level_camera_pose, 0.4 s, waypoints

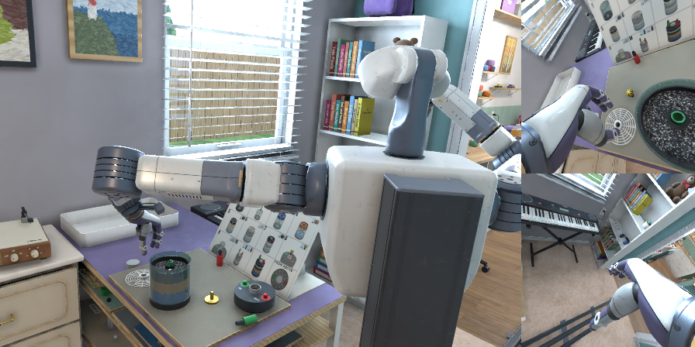R 494 220 1347, 0 100 0, 4 0 100, 96, tips 15 -12 123, 21 106 124, 4 106 125, -13 107 122, -28 104 102. L -306 572 1177, 1 100 -1, -30 -1 -95, 42, tips 15 -19 124, 24 -75 125, 6 -75 126, -10 -40 66, -21 -39 60. Camera 710, 2 26 97, 100 -7 0
R624555587500600500504500600096t500500500i500500500m500500500r500500500l500500500 L424643544501600499470499405042t500500500i500500500m500500500r500500500l500500500

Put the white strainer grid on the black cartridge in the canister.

L417660551500600500495500400042i501499501m501500500l501500499
